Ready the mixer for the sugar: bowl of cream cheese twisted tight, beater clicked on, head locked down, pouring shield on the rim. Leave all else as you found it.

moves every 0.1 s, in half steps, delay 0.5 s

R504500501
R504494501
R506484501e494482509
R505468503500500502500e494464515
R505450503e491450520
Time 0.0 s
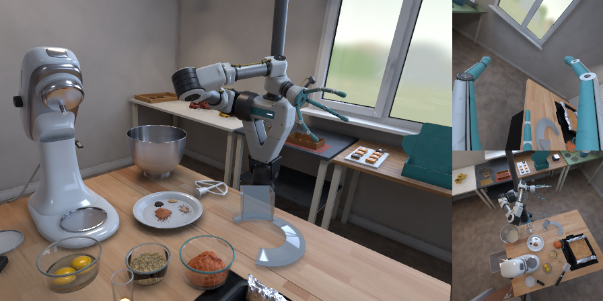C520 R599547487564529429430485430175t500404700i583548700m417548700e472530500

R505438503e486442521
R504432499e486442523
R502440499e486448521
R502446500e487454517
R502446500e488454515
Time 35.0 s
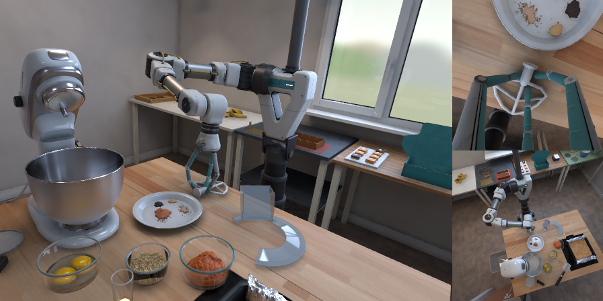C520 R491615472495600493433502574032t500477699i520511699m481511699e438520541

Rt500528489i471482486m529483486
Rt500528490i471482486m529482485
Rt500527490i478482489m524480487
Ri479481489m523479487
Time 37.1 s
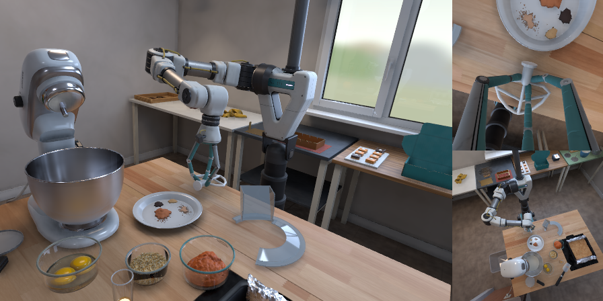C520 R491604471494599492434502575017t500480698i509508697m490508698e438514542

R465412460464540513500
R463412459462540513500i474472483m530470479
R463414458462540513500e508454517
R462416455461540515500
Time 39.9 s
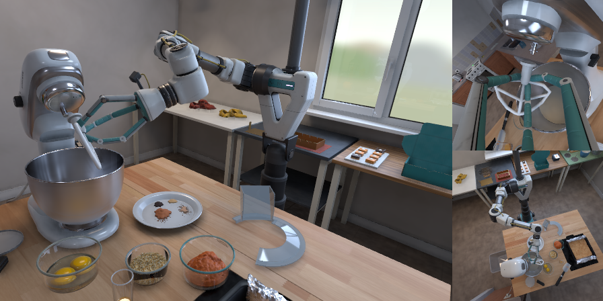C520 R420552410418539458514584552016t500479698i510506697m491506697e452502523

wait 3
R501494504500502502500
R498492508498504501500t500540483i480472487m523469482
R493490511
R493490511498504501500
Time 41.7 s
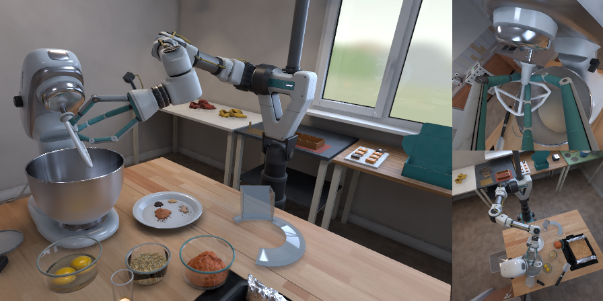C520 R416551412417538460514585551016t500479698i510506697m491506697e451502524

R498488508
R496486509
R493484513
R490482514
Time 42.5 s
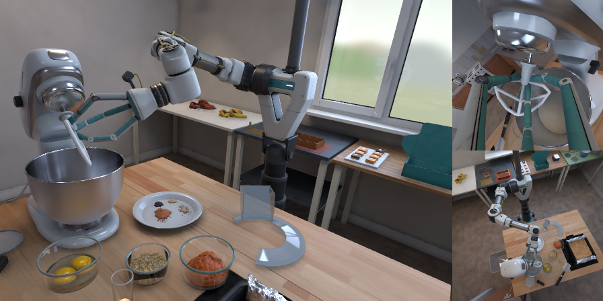C520 R416551412417538459514585551016t500479698i510506697m490506698e450501526

R487482517
hold
hold
R491488512t500538485i464478478m539478477
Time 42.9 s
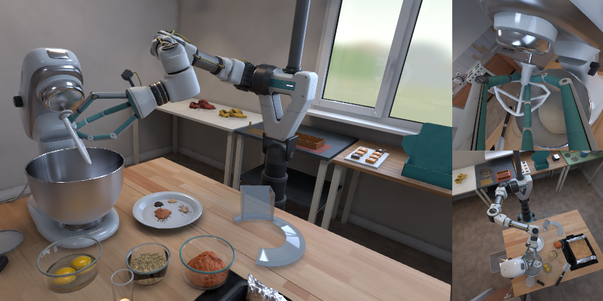C520 R415550413417538458513585551016t500479698i509506697m489506698e449501527

R494492509
R499496506
R501500504i466475478m538474477
R504504501m534472478
R506508500
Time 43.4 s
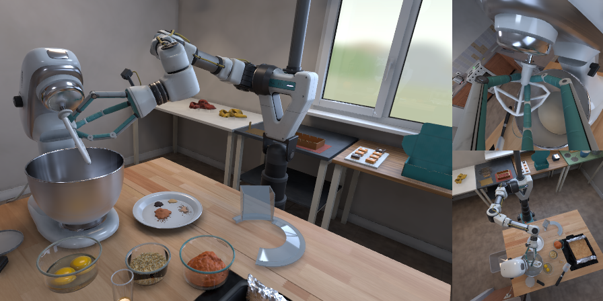C520 R415550413417538458513585551016t500479698i508507697m489506698e449501528

hold
R504506499500502500500i465476478m532472479
hold
Rm531471479
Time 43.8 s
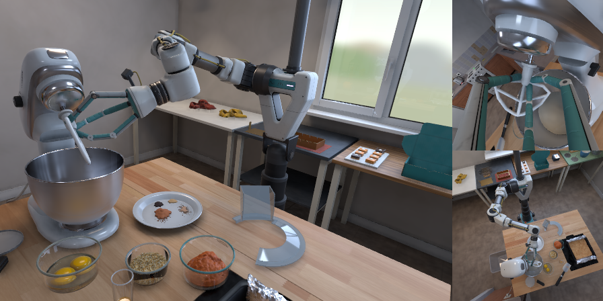C520 R415550412417537459513585550015t500480698i508508697m493509697e450501527

hold
Rm530470479
hold
hold
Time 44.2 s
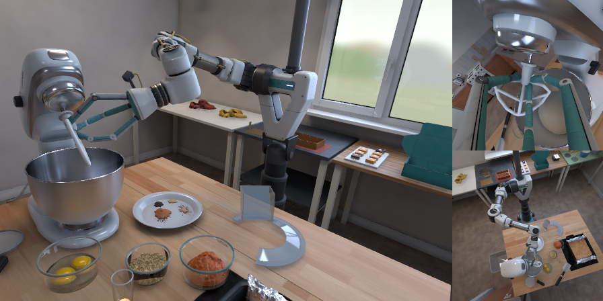C520 R415550412416537459513585550015t500479698i508507697m494508697e451502525

R504496501500500500500t500538484m529469479
hold
hold
hold
Rm528468479
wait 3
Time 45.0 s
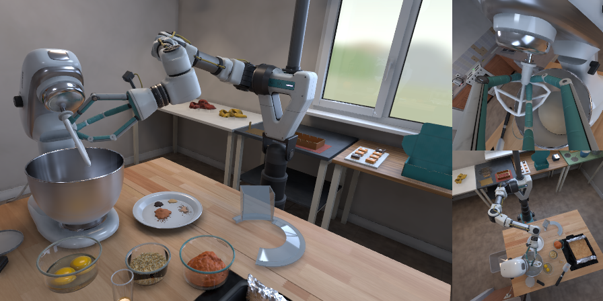C520 R415551412416537459513585551015t500479698i508507697m493508697e451502525

Rt500527490i474483486m521478487
Rt500508498i492495497m506493497
Rt500499500i501500500m499500500
Rt500499500i501501500m499500500
Rt500499500i501501500m499500500
Rt500498500i501500500m498500500
Rt500494500i508504500m491503500
Rt500489500i516507501m483506501
Rt500493500
Rt500498500i508503501m492503501
Rt500503501m498500501
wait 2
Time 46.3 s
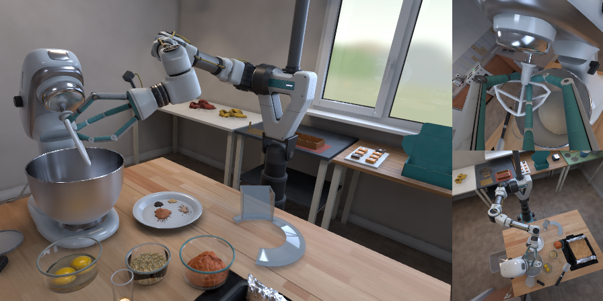C520 R416550412416537460513585550029t500472699i515510698m486511698e451502525

Rt500501500
hold
hold
R519492507t500497500i503502501m496502500
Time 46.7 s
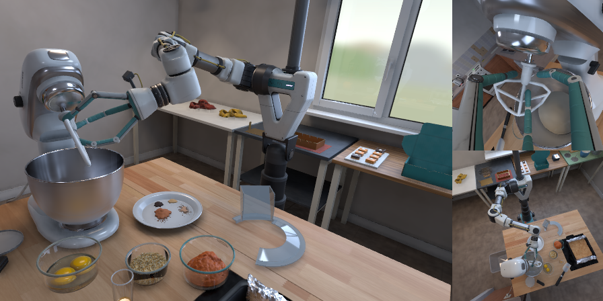C520 R416550412416537460513585550048t500469699i526515699m475515699e451502525

R535486515t500491500i508504501m492504500
R550478523t500486500i512507500m487507500
R553474526t500483500i515508500m485508500
R546472530500498500500t500483500i515509500m484509500
R539470533500494498500t500483500i515509500m485509500
R528466544500490498500t500483500i515509500m485509500
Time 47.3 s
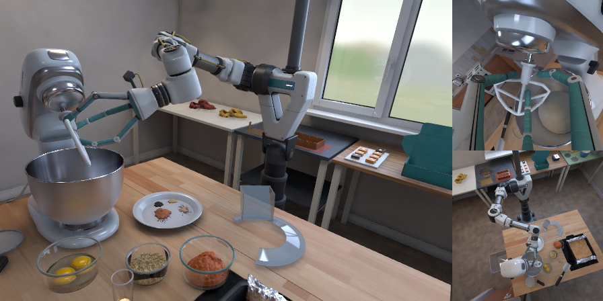C520 R417550413416537459513585550054t500466700i529517700m471517699e451501525

R517460554502484499500t500483500i515509500m485509500
R504454563503480497500t500483500i516509500m485509500
R493452568505474497500t500483500i515509500m485509500
R485450573503472497500t500483500i515509500m485509500
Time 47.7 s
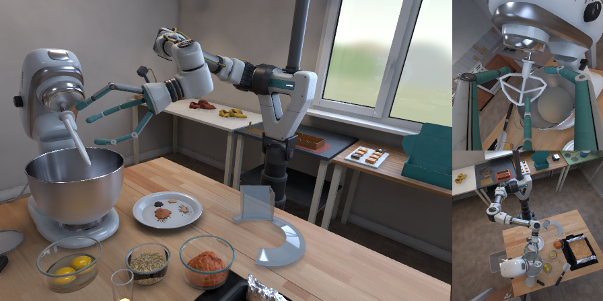C520 R425546418417537458513585550098t500444700i547527700m452528700e450498528

R483450574503470497500t500484500i514508500m485508500e459488636
R483448574503470495500
R483448574505470495500m496502500
R483448572505470497500
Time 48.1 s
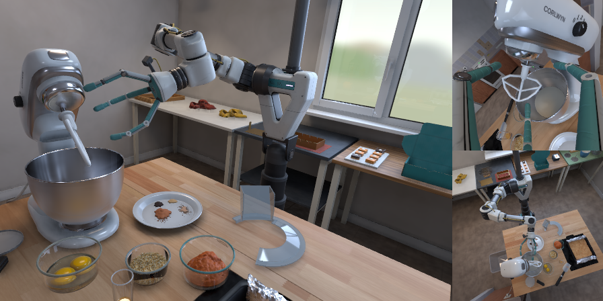C520 R427539427423539450509585553143t500422700i568539700m433539700e444494542

R483450572505470497500
R482448570503470497500
R481450567503470495500
R476452560503468495500
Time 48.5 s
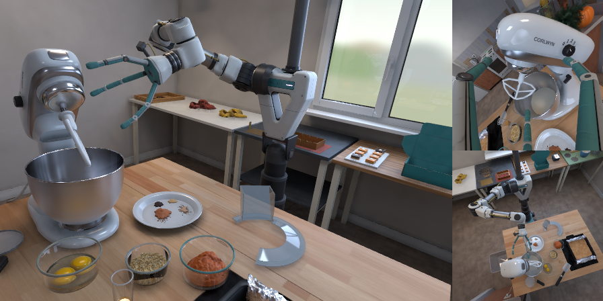C520 R424531438433542439501583555175t500406700i581547700m418547700e438492565

R472456553505466495500
R467460541505464495500
R463462532505464497500
R460468519503464497500
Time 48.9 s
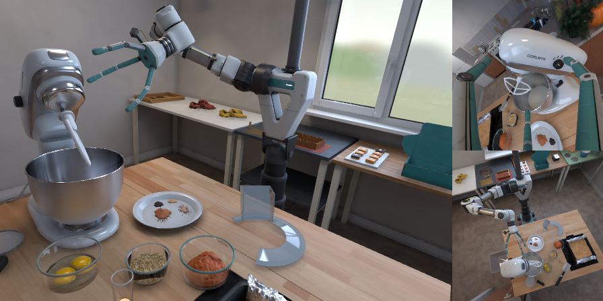C520 R421524450446545429493582557175t500405700i582547700m418547700e435496586

R461474508503464497500
R459478500503464497500
R456480493503464497500
R454484486503464497500
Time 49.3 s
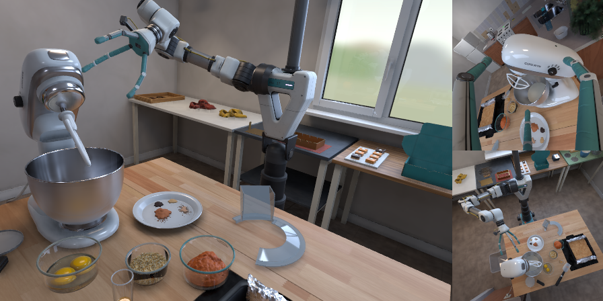C520 R416517457462549422485580558175t500405700i582547700m418547700e436502599

R452486479503464495500
R449490474503462495500e487508437
R446490468503460497500
R445492465505460497500
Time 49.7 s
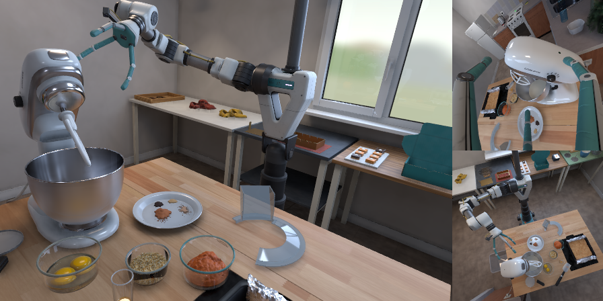C520 R410514457480552417475580555175t500405700i582547700m418547700e435507601

R445490463503460497500
R447492464503462497500
R455492468503466497500
R472494478502478499500
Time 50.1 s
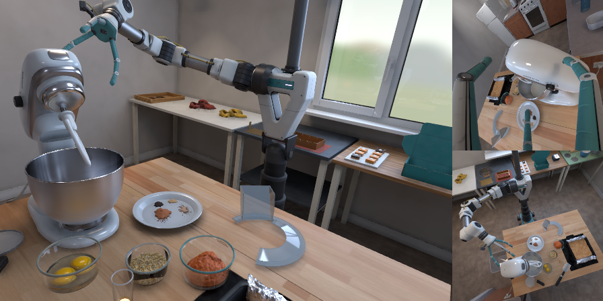C520 R402513453500554416466579551175t500405700i582547700m418547700e433508591

hold
hold
hold
hold
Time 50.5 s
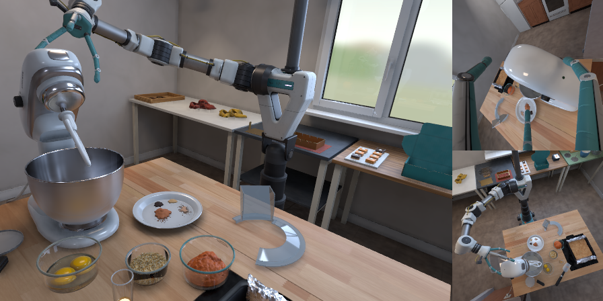C520 R394512447520556420457579544175t500405700i582547700m418547700e433507569

R502498500
hold
hold
R510508484
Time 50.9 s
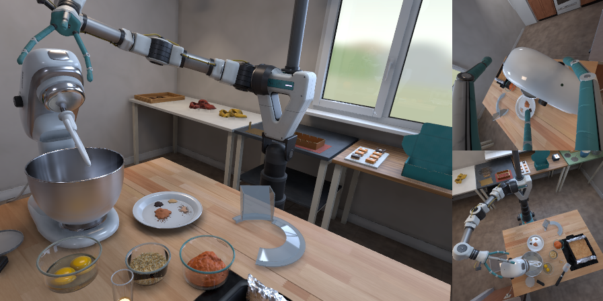C520 R392512446524556421455579542175t500405700i582547700m418547700e434506562

R514520469
R520530454
R522534448
R522534446
R522534446
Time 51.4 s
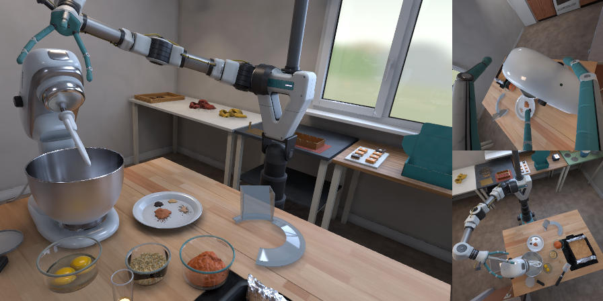C520 R392512446524556421456579543175t500405700i582547700m418547700e434506562

R522534446
R522536446500500502500
R521532450
R520528456
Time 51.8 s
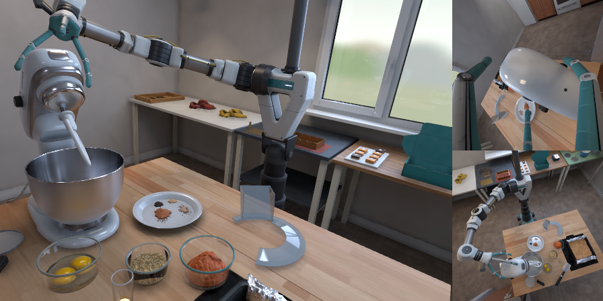C520 R394517439524556421456579543175t500405700i582547700m418547700e434509557

R514518471
R510506486
hold
hold
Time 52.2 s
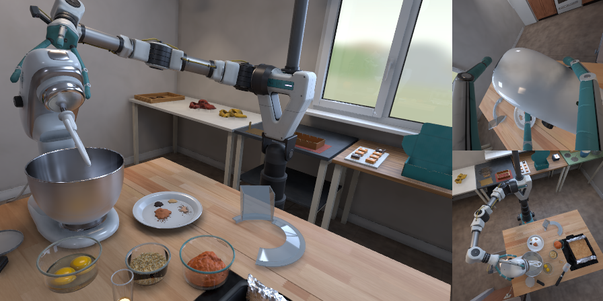C520 R397523429524556421455579543175t500405700i582547700m418547700e436511551

hold
hold
hold
hold
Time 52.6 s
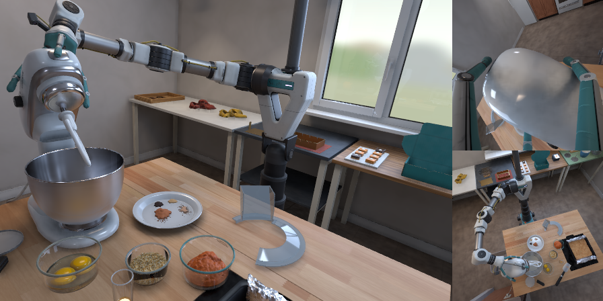C520 R399526424524556421455579542175t500405700i582547700m418547700e436513549

R505498503
hold
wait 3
Rt500504500i497498500m504498500
hold
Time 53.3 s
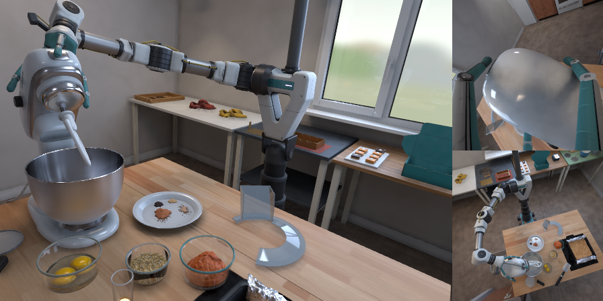C520 R399526425524556421455579542175t500405700i582547700m418547700e436513549

Ri497498499
Rt500503499i497498499m503498499
Rt500504500i497498500m504498500
Rt500504500i496498500m504498500
Rt500505500i495497500m504497500
Rm504498500
Rt500504500i501501500m504498500
Rt500504500m504498500
Rt500505500m504498500
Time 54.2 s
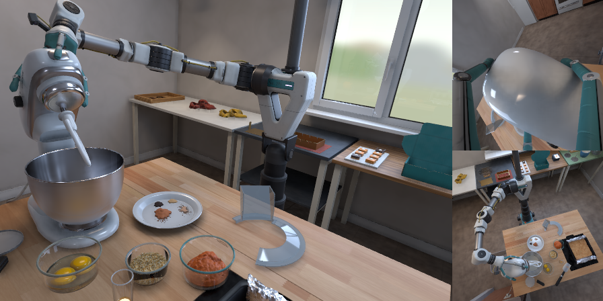C520 R399526425524556421455579542159t500414700i575543700m426543700e436513549

Rt500504500m504497500
Rt500505501i490494502m508495501
Rt500521502i469482504m528484502
Rt500537501i451472502m547474499
Rt500543500i450473500m555471496
Ri454479501m555473496
Ri458482502m556473495
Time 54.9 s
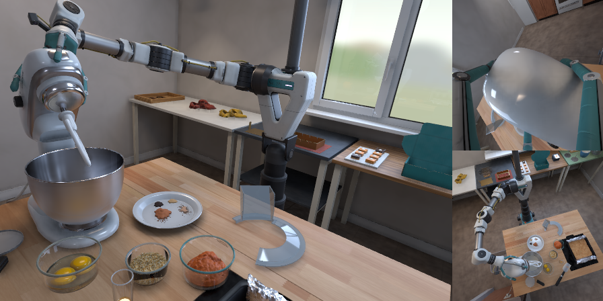C520 R399526425524556421455579542148t500421700i574543699m433538699e436513549

Ri458484502m556476495
Ri457484502
hold
hold
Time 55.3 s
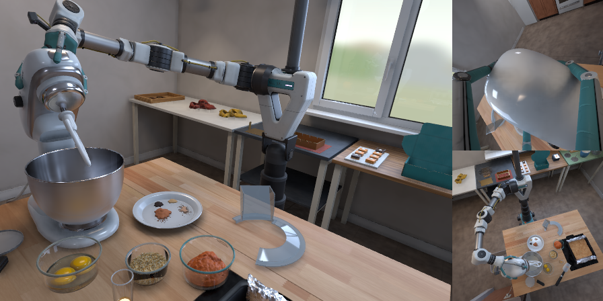C520 R399526424524556421455579542131t500428700i563532699m435533700e436512548

R509508496507502506500t499537500i456485502
R517512490512502511500
R525516484516500517500
R530520479518500517500
R531522477520502520500
R533524475521502522500t499536500m557477494
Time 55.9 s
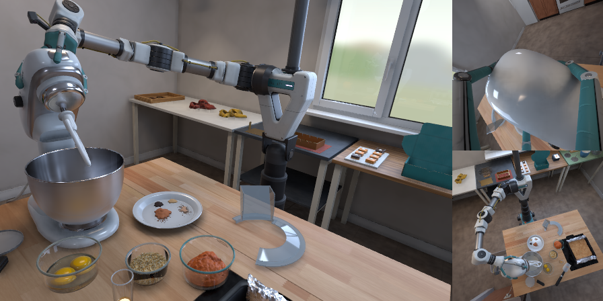C520 R399526424524557422454578543131t500428700i563534699m435533700e437512548

R530526479523502524500t499535500i455484501m557476494
R530528479525502525500t499534500i454484501
R533532477526502527500t499534500m556477495
R533536475527502530500t499534500
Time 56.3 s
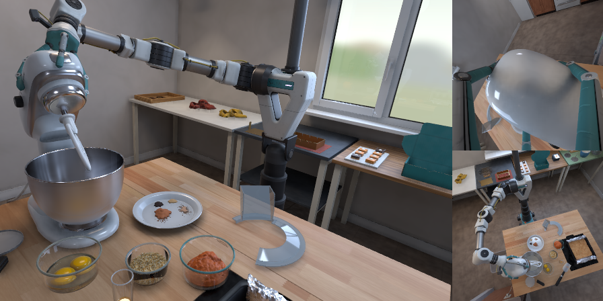C520 R403528421519566427447569549131t500429700i564534699m435533700e438509544

R531540477527502530500t498534500m555478495
R530542479527502530500t498533500m554479495
R527542482527502530500t498533500i455485501
R524542486526502529500t498533500m555478495
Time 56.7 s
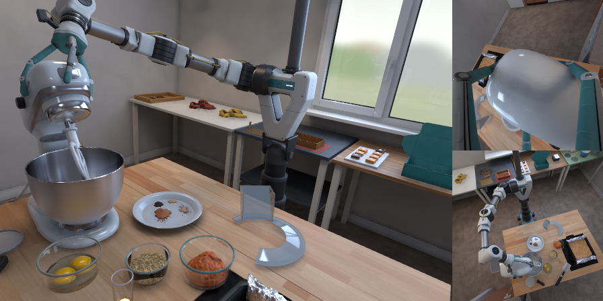C520 R407533417509576436439555557131t500429700i564534699m435533700e442503539

R519536490523502524500t498533500i455486502
R511528497518502519500t498533501m554479496
R508518500513504516500t498532501i456487502
R505514503511504513500t498532501
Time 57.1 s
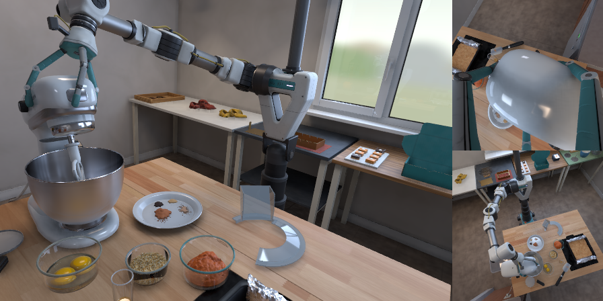C520 R412541412494587450430532564131t500429700i563534699m435533700e448499531

R503512505509504513500t498532500
R503512505510504511500t498532500i456488502m555479496
R503512505509504513500t498531500
R502510507508504510500t498531500m555480496
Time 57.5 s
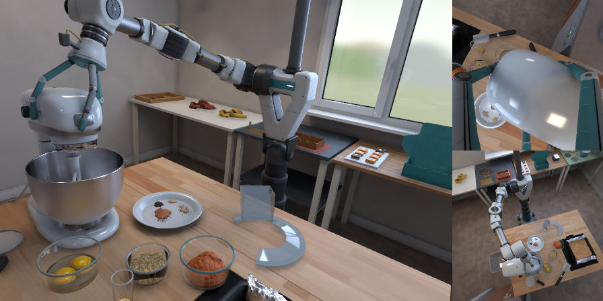C520 R415548410482591462427513567131t500429700i563533699m435533700e454497523

R500502508504504507500t497531500
Rt497531500
Rt497530500m555481495
Rt497530500
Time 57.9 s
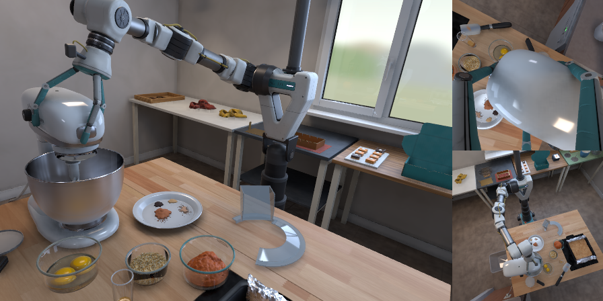C520 R416552409473592470426501568131t500429700i563534699m434533700e458497519

Rt497530501
Rt497530501
Rt497529500i456487502m556481495
Rt498515501i478493503m528490501
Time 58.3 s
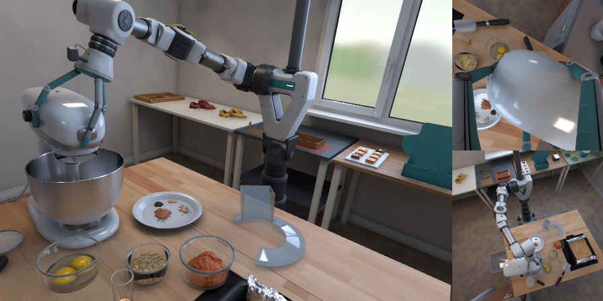C520 R416553409473592471426500568131t500430700i563535699m435533700e459497517

R498498510500502502500t500500501i500500501m500500501
R498496510t500499500i500500501m499501500
Rt500500501i499501501m499502500
R500496506500502502500t500501500i498502501m499502500
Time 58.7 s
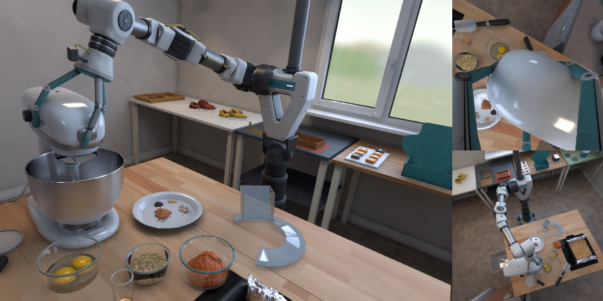C520 R416553409473592471426500568131t500430700i563535699m435533700e459497517

Rt500501500i499503500m499502500
R503498505t500493500i504507500m494507500
Rt500486500i510512500m489511499
Rt500483499i512513499m489510499
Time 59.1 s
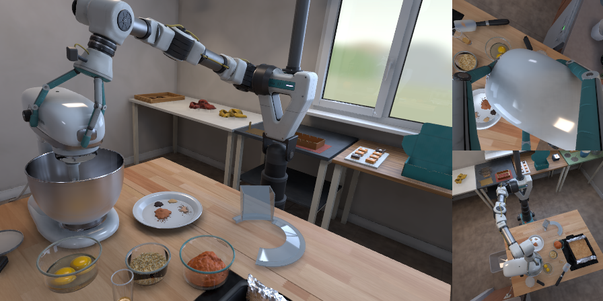C520 R415552410473592471427500568139t500424700i568534700m432533700e459497517

Rt500491499i509510499m495505499
Rt500499500i502502500
Ri498497501m501500500
hold
